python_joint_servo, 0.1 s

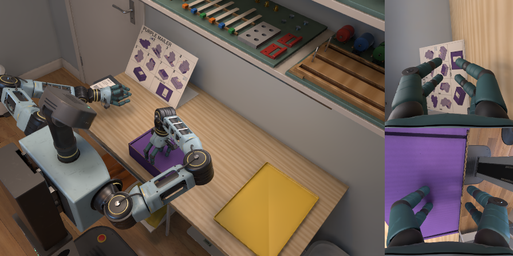R joints 103 21 -103 96 -68 83 72, 405 -27 886, -19 0 -98, -98 0 19, 67, tips 19 -42 131, 19 41 131, -19 41 131, -19 -41 131. L joints 54 95 -81 115 66 14 13, 535 335 916, 88 -44 -21, -18 9 -98, 23, tips 18 20 131, 19 -20 131, -19 -19 131, -19 20 131. Torso joints 608. Base. Camera -202 -689 2031, 53 43 -73, 69 -72 8
right.servo_j([1.800, 0.365, -1.805, 1.684, -1.190, 1.454, 1.254])
right.gripper.move(0.067)
right.move_thumb(0.019, -0.042, 0.131)
right.move_index(0.019, 0.041, 0.131)
right.move_middle(-0.019, 0.041, 0.131)
right.move_ring(-0.019, -0.041, 0.131)
left.servo_j([0.946, 1.651, -1.412, 2.012, 1.147, 0.242, 0.235])
left.gripper.move(0.023)
left.move_thumb(0.018, 0.020, 0.131)
left.move_index(0.019, -0.020, 0.131)
left.move_middle(-0.019, -0.019, 0.131)
left.move_ring(-0.019, 0.020, 0.131)
torso.move(0.608)
base.move(0.000, 0.000, 0.000)

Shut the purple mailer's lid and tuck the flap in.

right.servo_j([1.798, 0.364, -1.798, 1.672, -1.174, 1.466, 1.245])
right.gripper.move(0.065)
right.move_thumb(0.019, -0.041, 0.131)
right.move_index(0.019, 0.040, 0.131)
right.move_ring(-0.019, -0.040, 0.131)
left.servo_j([0.945, 1.650, -1.412, 2.011, 1.145, 0.242, 0.237])
left.gripper.move(0.024)
left.move_index(0.019, -0.021, 0.130)
left.move_middle(-0.019, -0.020, 0.131)
